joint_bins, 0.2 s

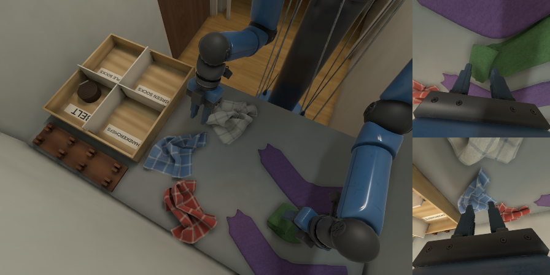R joints 15 -14 139 1 -101 -2, 389 -296 146, 40 -9 -91, 23 97 0, 30. L joints -11 29 73 12 -104 -9, 579 72 71, -8 -19 -98, 38 90 -20, 40. Torso joints 656. Base. Camera 660 -138 731, -33 -17 -93, -36 93 -4

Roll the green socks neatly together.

128 128 128 128 128 128 82 114 124 135 107 131 137 116 128 128 128 128
